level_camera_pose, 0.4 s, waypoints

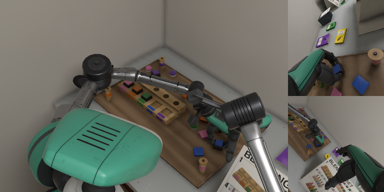R 210 649 542, 0 100 0, 52 0 85, 96, tips 15 -12 123, 21 106 124, 4 106 125, -13 107 122, -28 104 102. L 243 968 796, -1 100 0, -94 -1 35, 28, tips 15 -26 124, 23 -69 125, 6 -69 124, -10 -40 62, -21 -39 57. Base. Camera 1009, -1 68 73, 100 2 0
R552662386500600500552500585096t500500500i500500500m500500500r500500500l500500500 L561742449499600500406499535028t500500500i500500500m500500500r500500500l500500500 B500500500

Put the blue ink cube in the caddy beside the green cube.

R552662386500600500552500586096 L545728464505600501412504547013t500491498i499505499m500505499r500499495l500499496
